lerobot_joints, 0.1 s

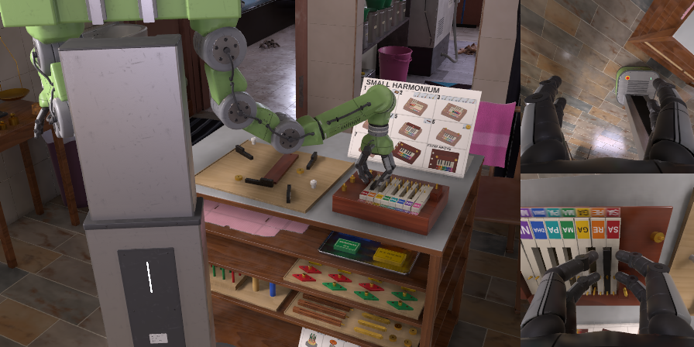R joints 71 9 33 64 127 137 -2, 226 -638 884, -3 2 -100, 52 86 0, 24, tips 19 -20 146, 18 20 146, -18 20 146, -18 -19 146. L joints 25 -35 92 60 70 -160 135, 398 348 1011, 0 0 -100, 0 -100 0, 126, tips 18 74 147, 18 -74 147, -18 -74 147, -18 74 147. Torso joints 769. Base. Camera -1350 -281 1715, 89 0 -45, -2 -100 -4
{"right_j1.pos": 71.1, "right_j2.pos": 9.2, "right_j3.pos": 32.9, "right_j4.pos": 63.6, "right_j5.pos": 127.1, "right_j6.pos": 136.8, "right_j7.pos": -1.9, "right_grip.pos": 19, "right_thumb_x.pos": 18.9, "right_thumb_y.pos": -19.9, "right_thumb_z.pos": 146.3, "right_index_x.pos": 18.4, "right_index_y.pos": 19.8, "right_index_z.pos": 146.4, "right_middle_x.pos": -18.4, "right_middle_y.pos": 19.7, "right_middle_z.pos": 146.1, "right_ring_x.pos": -18.4, "right_ring_y.pos": -19.5, "right_ring_z.pos": 146.1, "left_j1.pos": 25.5, "left_j2.pos": -35.3, "left_j3.pos": 92.3, "left_j4.pos": 60.0, "left_j5.pos": 70.4, "left_j6.pos": -159.9, "left_j7.pos": 134.9, "left_grip.pos": 100, "left_thumb_x.pos": 18.4, "left_thumb_y.pos": 74.0, "left_thumb_z.pos": 146.6, "left_index_x.pos": 18.4, "left_index_y.pos": -74.1, "left_index_z.pos": 146.5, "left_middle_x.pos": -18.4, "left_middle_y.pos": -74.1, "left_middle_z.pos": 146.5, "left_ring_x.pos": -18.4, "left_ring_y.pos": 74.1, "left_ring_z.pos": 146.5, "t1.pos": 768.6, "forward.pos": 0.0, "left.pos": 0.0, "turn_left.pos": 0.0}

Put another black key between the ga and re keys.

{"right_j1.pos": 71.1, "right_j2.pos": 9.1, "right_j3.pos": 33.5, "right_j4.pos": 63.4, "right_j5.pos": 126.5, "right_j6.pos": 137.7, "right_j7.pos": -2.5, "right_grip.pos": 19, "right_thumb_x.pos": 18.9, "right_thumb_y.pos": -20.0, "right_thumb_z.pos": 146.3, "right_index_x.pos": 18.4, "right_index_y.pos": 19.4, "right_index_z.pos": 146.3, "right_middle_x.pos": -18.4, "right_middle_y.pos": 19.9, "right_middle_z.pos": 146.1, "right_ring_x.pos": -18.4, "right_ring_y.pos": -19.6, "right_ring_z.pos": 146.1, "left_j1.pos": 25.5, "left_j2.pos": -35.3, "left_j3.pos": 92.3, "left_j4.pos": 60.0, "left_j5.pos": 70.4, "left_j6.pos": -159.9, "left_j7.pos": 134.9, "left_grip.pos": 100, "left_thumb_x.pos": 18.4, "left_thumb_y.pos": 74.0, "left_thumb_z.pos": 146.6, "left_index_x.pos": 18.4, "left_index_y.pos": -74.1, "left_index_z.pos": 146.5, "left_middle_x.pos": -18.4, "left_middle_y.pos": -74.1, "left_middle_z.pos": 146.5, "left_ring_x.pos": -18.4, "left_ring_y.pos": 74.1, "left_ring_z.pos": 146.5, "t1.pos": 768.6, "forward.pos": -0.1, "left.pos": -0.1, "turn_left.pos": 0.0}
